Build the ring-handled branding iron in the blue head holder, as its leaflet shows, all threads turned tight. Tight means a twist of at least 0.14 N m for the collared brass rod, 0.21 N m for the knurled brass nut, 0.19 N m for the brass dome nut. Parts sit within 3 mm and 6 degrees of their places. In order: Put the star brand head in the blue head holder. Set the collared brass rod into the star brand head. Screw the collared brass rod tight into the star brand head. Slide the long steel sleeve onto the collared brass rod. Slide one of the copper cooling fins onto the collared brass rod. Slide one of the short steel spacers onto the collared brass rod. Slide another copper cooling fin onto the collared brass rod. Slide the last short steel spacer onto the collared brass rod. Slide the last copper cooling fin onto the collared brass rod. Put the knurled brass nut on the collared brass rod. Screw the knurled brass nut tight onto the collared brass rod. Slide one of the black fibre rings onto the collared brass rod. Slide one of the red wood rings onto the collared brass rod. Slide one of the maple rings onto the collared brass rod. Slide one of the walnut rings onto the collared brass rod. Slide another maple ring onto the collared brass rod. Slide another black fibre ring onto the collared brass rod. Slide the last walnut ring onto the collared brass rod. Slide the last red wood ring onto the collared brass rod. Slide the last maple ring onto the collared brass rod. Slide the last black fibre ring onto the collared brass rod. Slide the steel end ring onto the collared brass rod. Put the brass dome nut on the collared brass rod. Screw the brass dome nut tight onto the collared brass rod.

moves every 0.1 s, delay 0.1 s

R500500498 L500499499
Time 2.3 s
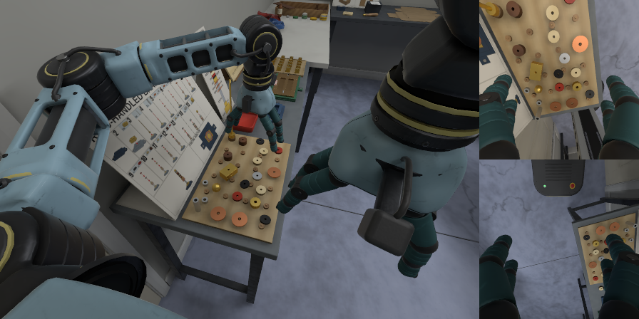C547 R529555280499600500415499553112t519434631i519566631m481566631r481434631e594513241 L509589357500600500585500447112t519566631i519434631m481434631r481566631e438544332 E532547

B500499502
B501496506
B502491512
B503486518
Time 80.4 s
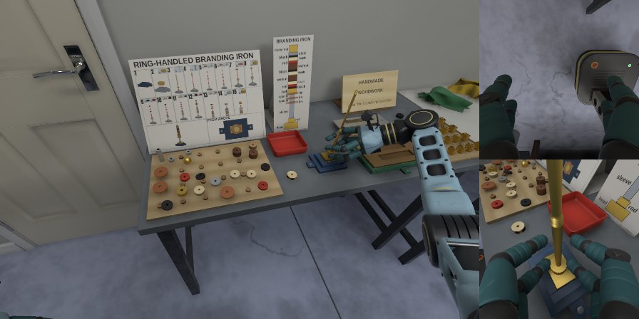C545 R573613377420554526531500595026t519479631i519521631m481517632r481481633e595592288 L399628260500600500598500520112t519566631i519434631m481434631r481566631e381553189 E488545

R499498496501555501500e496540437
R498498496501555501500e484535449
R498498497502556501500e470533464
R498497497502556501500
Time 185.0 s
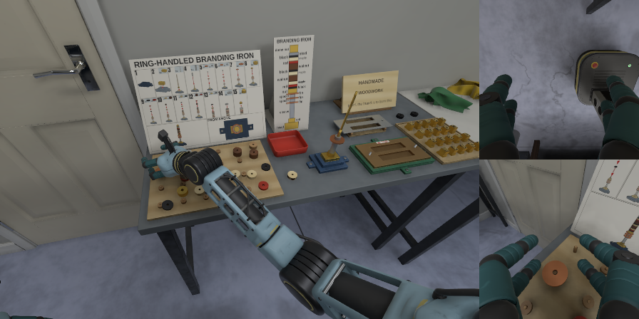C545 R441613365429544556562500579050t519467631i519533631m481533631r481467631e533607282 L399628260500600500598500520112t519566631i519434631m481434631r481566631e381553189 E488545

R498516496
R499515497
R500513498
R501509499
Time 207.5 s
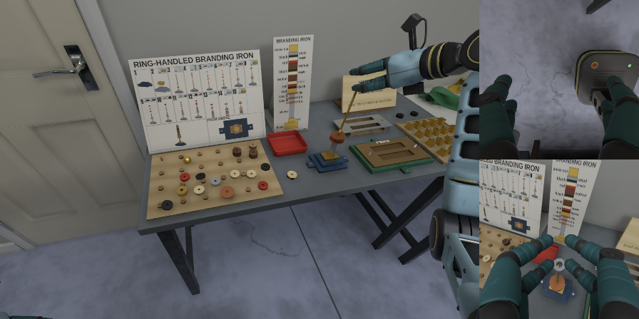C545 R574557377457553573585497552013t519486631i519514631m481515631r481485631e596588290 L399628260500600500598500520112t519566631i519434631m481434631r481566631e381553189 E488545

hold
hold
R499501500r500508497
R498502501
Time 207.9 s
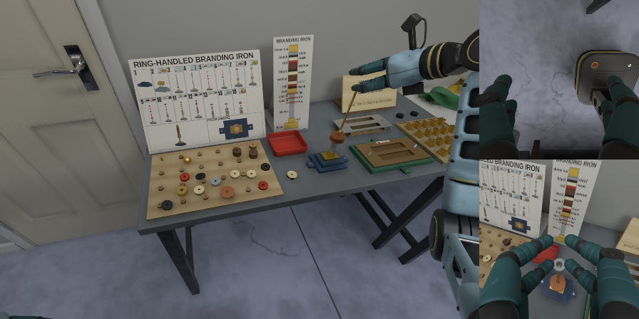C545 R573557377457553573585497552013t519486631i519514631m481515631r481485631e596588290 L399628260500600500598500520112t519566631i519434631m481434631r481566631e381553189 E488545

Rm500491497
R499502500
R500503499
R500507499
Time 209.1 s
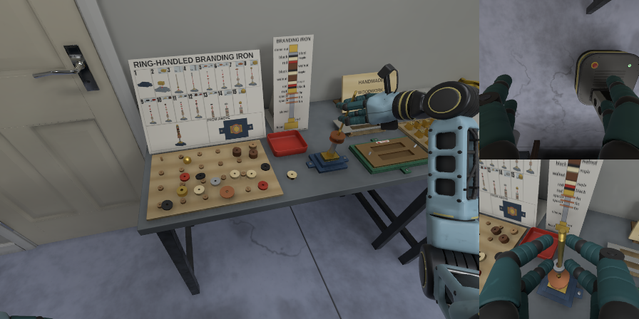C545 R573582378457553573585497552013t519486631i519514631m481514631r481485631e592601280 L399628260500600500598500520112t519566631i519434631m481434631r481566631e381553189 E488545

R500521499
hold
Rm500491497
hold
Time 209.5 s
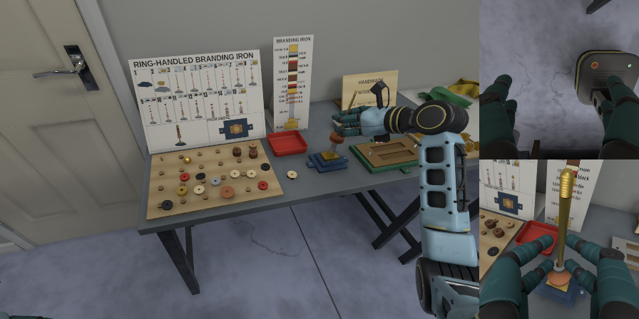C545 R573589378457553573585497552013t519486631i519514631m481514631r481485631e591605276 L399628260500600500598500520112t519566631i519434631m481434631r481566631e381553189 E488545

Rr500509497
hold
R500500499
R500501500r500510497
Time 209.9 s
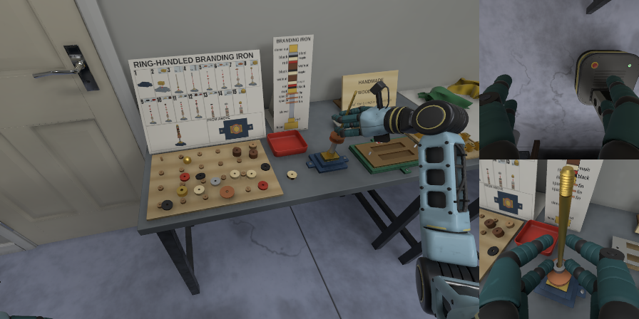C545 R573589378457553573585497552013t519486631i519514631m481515631r481485631e591605276 L399628260500600500598500520112t519566631i519434631m481434631r481566631e381553189 E488545

R500503500m500491498
R500505499
R500507499
R500510499
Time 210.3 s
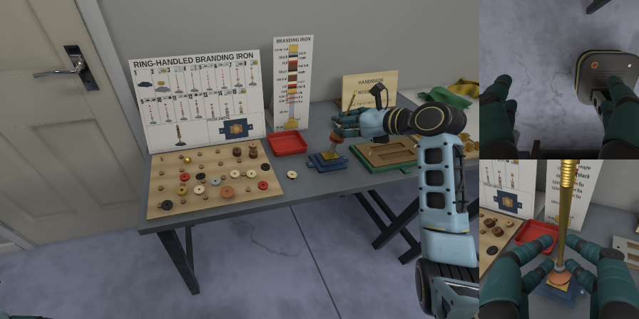C545 R573590378457553573585497552013t519486631i519514631m481515632r481486631e590605276 L399628261500600500598500520112t519566631i519434631m481434631r481566631e381553189 E488545

R500509500
R500506500m500490496r500509497
hold
R500501499
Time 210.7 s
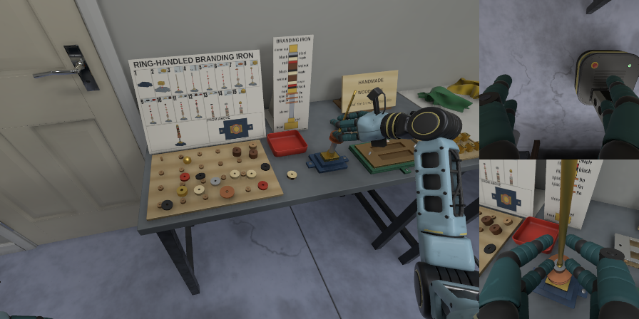C545 R573593378457553573585497552013t519486631i519514631m481515632r481486631e590606274 L399628261500600500598500520112t519566631i519434631m481434631r481566631e381553189 E488545

Rm500490496
hold
Rt500497500i500503500m500493496r500505497
Rt500485500i500515500m500507498r500492499
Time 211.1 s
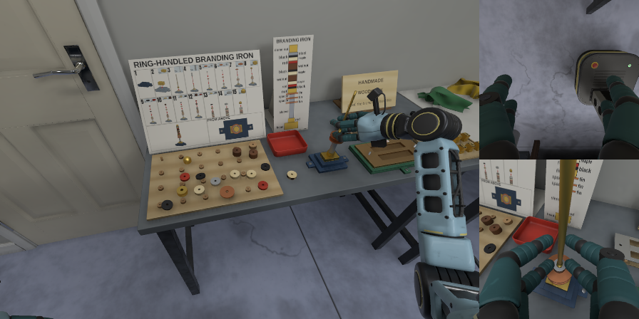C545 R573594378457553573585497552013t519486631i519514631m481515631r481486631e590606274 L399628261500600500598500520112t519566631i519434631m481434631r481566631e381553189 E488545

Rt500482500i500518500m500513498r500485499
Rm500516499r500482499
Rm500513501r500484500
Rr500492501
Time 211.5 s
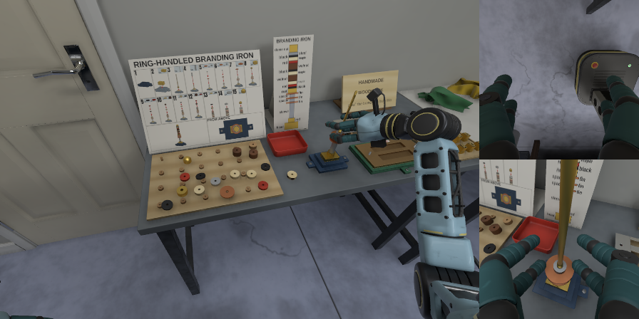C545 R573594378457553573585497552045t519469631i519530631m481525630r481474630e590606274 L399628261500600500598500520112t519566631i519434631m481434631r481566631e381553189 E488545

Rr500497501
hold
hold
R507498489
R512496478
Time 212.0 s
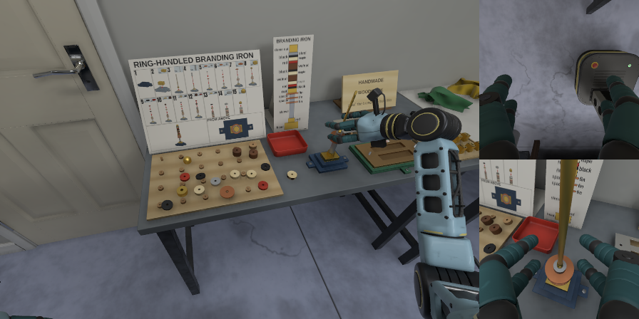C545 R573594378457553573585497552050t519467631i519533631m481532631r481466631e590606274 L399628260500600500598500520112t519566631i519434631m481434631r481566631e381553189 E488545

R512494466
R504493458
R485493456
R464493459500499500500
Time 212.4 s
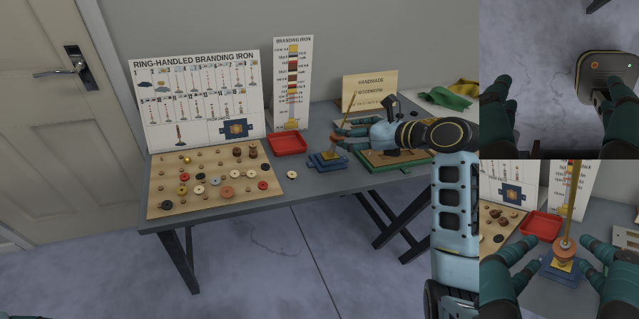C545 R575592366457553573585497552050t519467631i519533631m481532631r481467631e591608267 L399628260500600500598500520112t519566631i519434631m481434631r481566631e381553189 E488545

R447497467500496501500
R437501475501493502500
R434504481501491503500
R432505485501490503500
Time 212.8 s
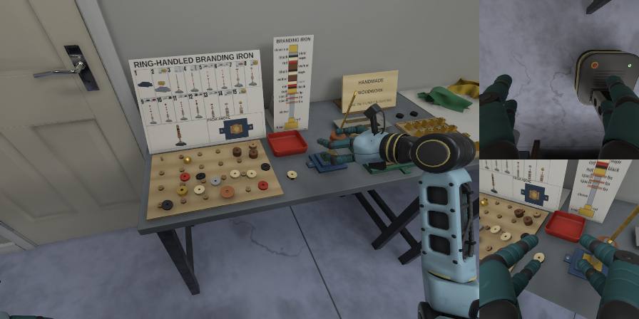C545 R558591356454552572583497556050t519467631i519533631m481532631r481467631e587613260 L399628261500600500598500520112t519566631i519434631m481434631r481566631e381553189 E488545

R432506486501490503500
R431506487502489503500
R432506487502490504500
R432506487502490504500
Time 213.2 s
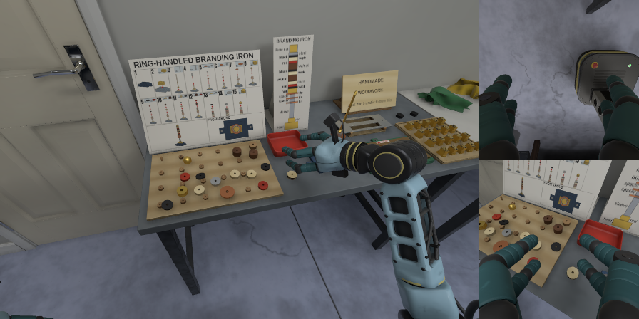C545 R538593352446550568577498563050t519467631i519533631m481532631r481467631e581616259 L399628261500600500598500520112t519566631i519434631m481434631r481566631e381553189 E488545

R432506486502490503500
R431507486502489503500
R433510487502489503500
R436514488502489504500
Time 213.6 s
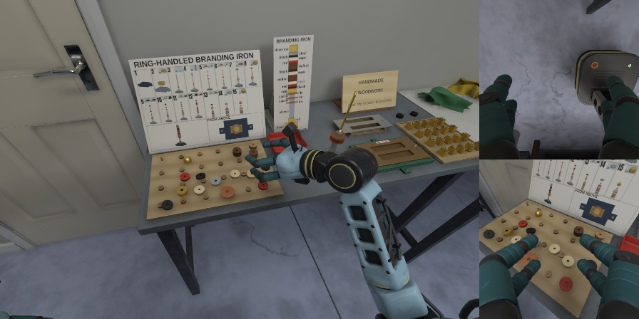C545 R511596348436547561569499573050t519467631i519533631m481532631r481467631e574618261 L399628261500600500598500520112t519566631i519434631m481434631r481566631e381553189 E488545

R447526489501491503500
R461537491
R477540494
R489534497
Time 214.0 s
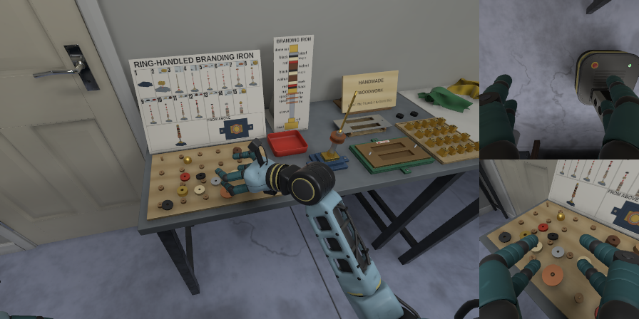C545 R494606345430544556562500578050t519467631i519533631m481532631r481467631e567620259 L399628261500600500598500520112t519566631i519434631m481434631r481566631e381553189 E488545

R497523498
hold
hold
hold
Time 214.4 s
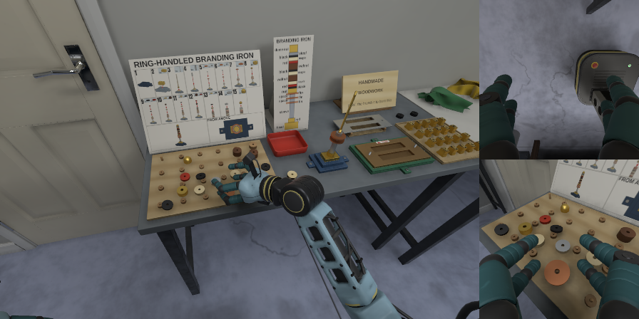C545 R492613345429544555562500579050t519467631i519533631m481532631r481467631e567620255 L399628261500600500598500520112t519566631i519434631m481434631r481566631e381553189 E488545

hold
hold
hold
R502499500
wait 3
R499505499
R498511498
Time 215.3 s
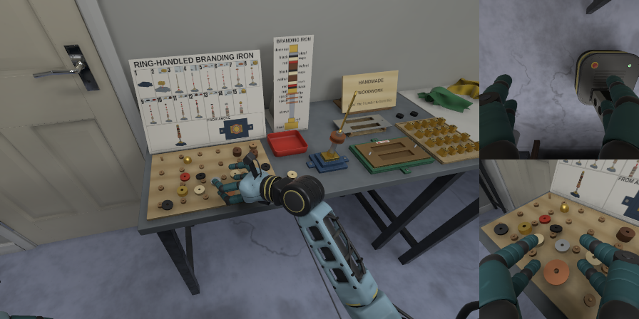C545 R493613345429544555562500579050t519467631i519533631m481532631r481467631e567620255 L399628261500600500598500520112t519566631i519434631m481434631r481566631e381553189 E488545

R497515497
R498517497
R499516498
R500513499
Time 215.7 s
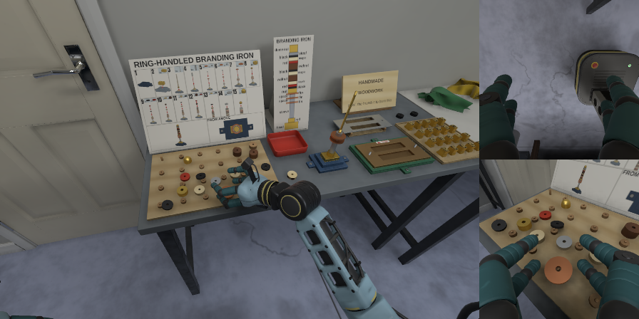C545 R491617344429544555562500579050t519467631i519533631m481532631r481467631e567621253 L399628261500600500598500520112t519566631i519434631m481434631r481566631e381553189 E488545

R501509499
hold
hold
hold
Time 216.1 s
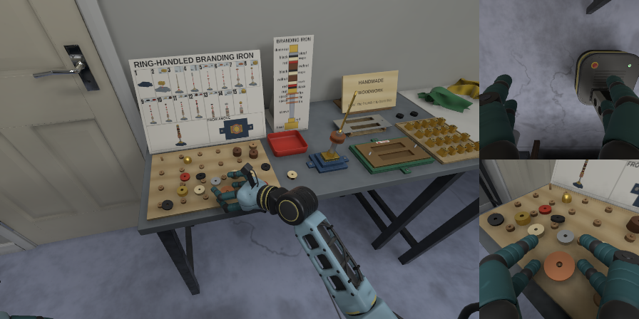C545 R491621344429544555562500579050t519467631i519533631m481532631r481467631e567621252 L399628261500600500598500520112t519566631i519434631m481434631r481566631e381553189 E488545

Rt500505500i500495500m500495500r500505500
hold
Rt500505500i500495500
Rt500504500i500495500m500495500r500505500
Ri500497500r500505500
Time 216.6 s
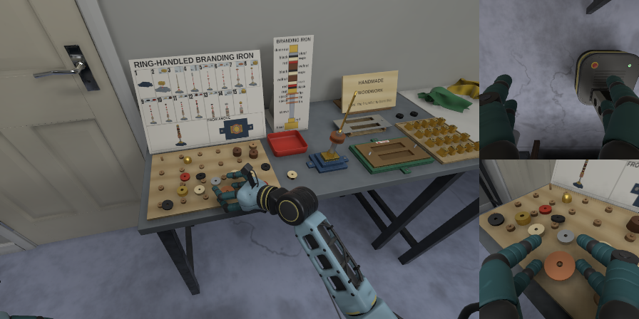C545 R491621344429544555562500579040t519472631i519528631m481529631r481469631e568621252 L399628261500600500598500520112t519566631i519434631m481434631r481566631e381553189 E488545

Rt500501500i500499500m500499500r500502500
Rt500505499i500493499m500493499r500507499
Rt500509497i500487496m500487497r500513497
R501497500t500510497i500485496m500484496r500516496
R501490500t500496501i500504501m500499500r500502500
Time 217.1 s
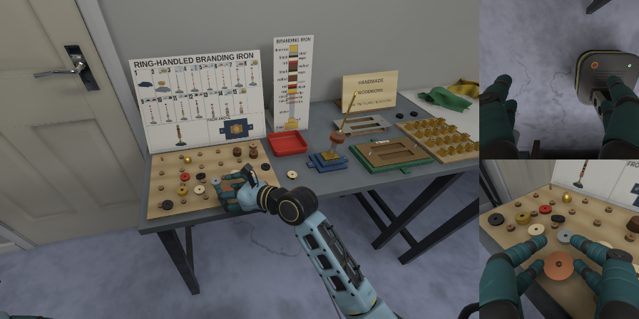C545 R491621344429544555562500579022t519480630i519518629m481526631r481473631e568621252 L399628261500600500598500520112t519566631i519434631m481434631r481566631e381553189 E488545

R501484500
R501482499t500493502m500500501r500503501
R501486499i500505501
R501491499m500498500r500504500
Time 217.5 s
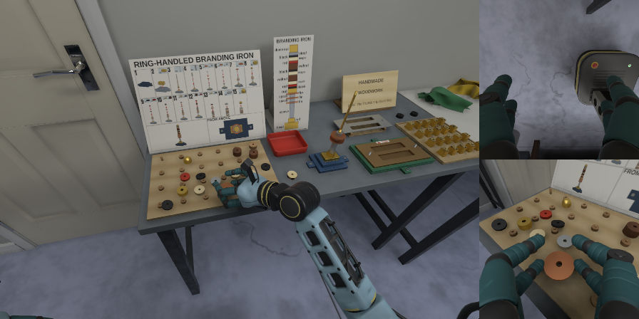C545 R491617344429544555562500579032t519475631i519523631m481527631r481472631e567621253 L399628261500600500598500520112t519566631i519434631m481434631r481566631e381553189 E488545

Rm500497500
Rm500496499
Rr500504499
Rm500496499
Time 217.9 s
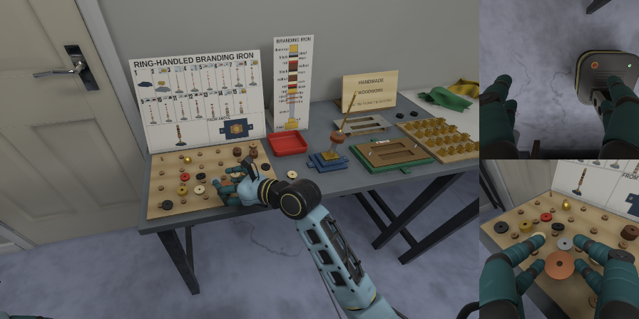C545 R491615344429544555562500579034t519475631i519525631m481527632r481473632e567621254 L399628261500600500598500520112t519566631i519434631m481434631r481566631e381553189 E488545

R501497499m500495499
R501488499r500504498
R503476500
R510462503501502500500r500505498
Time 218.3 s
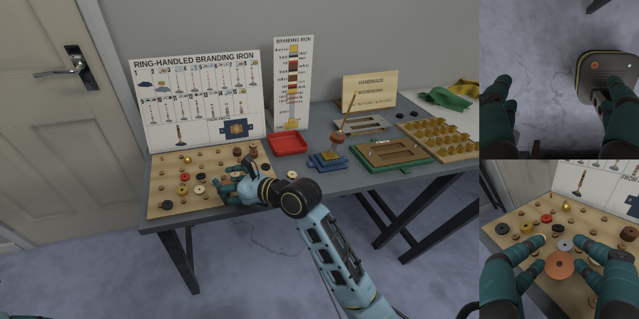C545 R491613344429544555562500579034t519475631i519525631m481527632r481473631e566621254 L399628261500600500598500520112t519566631i519434631m481434631r481566631e381553189 E488545

R519454507501503500500m500494499
R532454512500505500500
R542457516500506501500r500505499
R548461518500507500500m500493498
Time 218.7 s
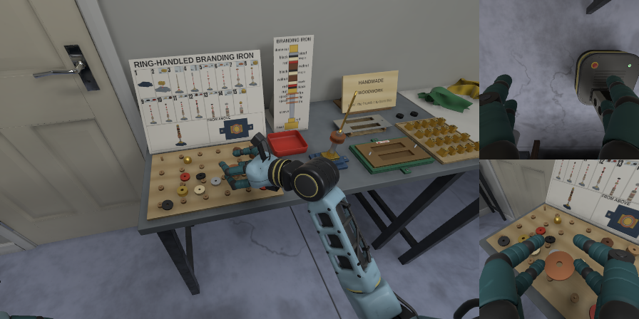C545 R497600346431544558564500577034t519475631i519525631m481527632r481474631e566620260 L399628261500600500598500520112t519566631i519434631m481434631r481566631e381553189 E488545

R551462519500507500500
R551463519500508500500r500506499
R551463520501508500500
R551463520501508500500
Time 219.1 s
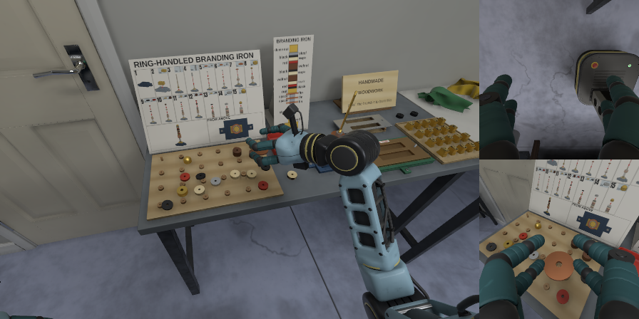C545 R515586353437544564571500571034t519475631i519525631m481526631r481473631e570617268 L399628261500600500598500520112t519566631i519434631m481434631r481566631e381553189 E488545

R552463520501508500500r500507499
R552463520500508500500m500493499
R551463520500508500500r500508499
R551463519500508500500
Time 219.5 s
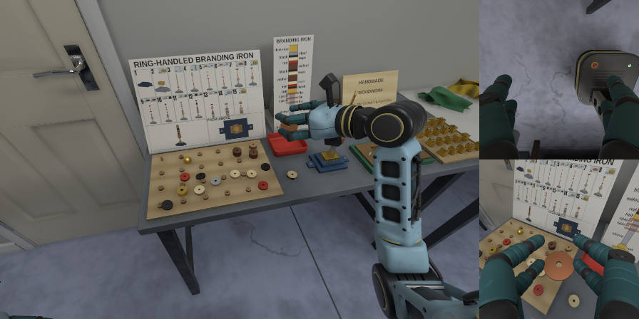C545 R533573361442544569577500564034t519475631i519525631m481526631r481473631e575611277 L399628261500600500598500520112t519566631i519434631m481434631r481566631e381553189 E488545

R551463519501508500500
R551463519501508500500r500508499
R550465519501508500500
R548472518501507500500m500492498
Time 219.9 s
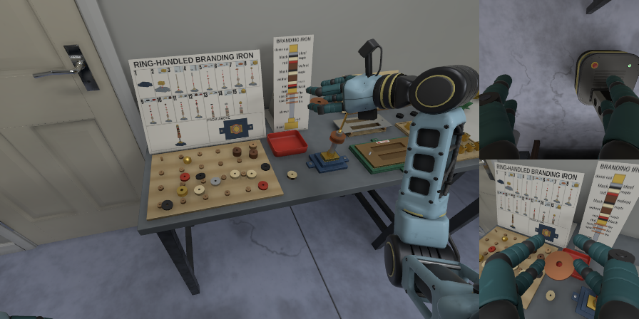C545 R548563367448544573581500558034t519475631i519525631m481526631r481474631e581603286 L399628260500600500598500520112t519566631i519434631m481434631r481566631e381553189 E488545

R546480517r500509498
R541489515
R536496513
R531502511500501500500
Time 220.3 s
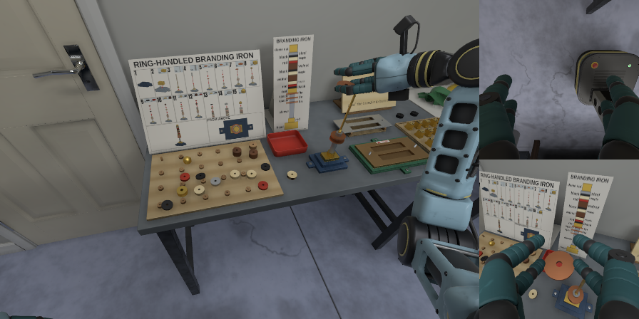C545 R565555373452543576584500554034t519475631i519525631m481526631r481474632e586596291 L399628260500600500598500520112t519566631i519434631m481434631r481566631e381553189 E488545

R526506509m500491498
R518509506
R510511503
R504508500r500510497
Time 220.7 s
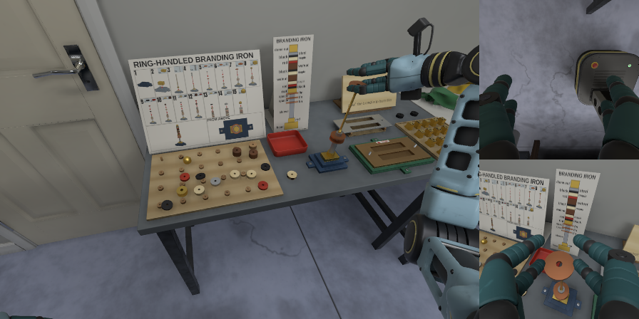C545 R573557376452543576585500553034t519475631i519525631m481526631r481474632e589594291 L399628260500600500598500520112t519566631i519434631m481434631r481566631e381553189 E488545

R501505499
hold
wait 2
Rm500490498
Rr500510497
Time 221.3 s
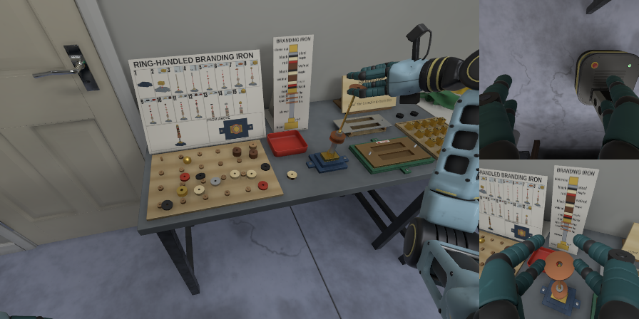C545 R574559377452543577585500553034t519475631i519525631m481526631r481474631e588596290 L399628260500600500598500520112t519566631i519434631m481434631r481566631e381553189 E488545

R499499499
hold
hold
Rm500489497
